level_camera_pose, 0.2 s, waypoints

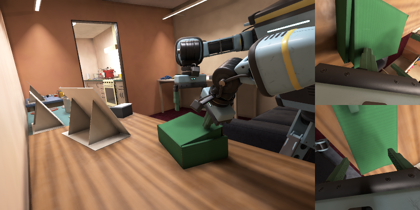R 111 162 683, -7 100 -2, -96 -7 -27, 100. L 143 205 576, -17 79 59, -22 -61 76, 0. Base. Camera 321, -2 21 98, 99 11 0
R528541421493600498404493473100 L536551394483579559478439576000 B500500500

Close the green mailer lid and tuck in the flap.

L536554394483579559478439576000
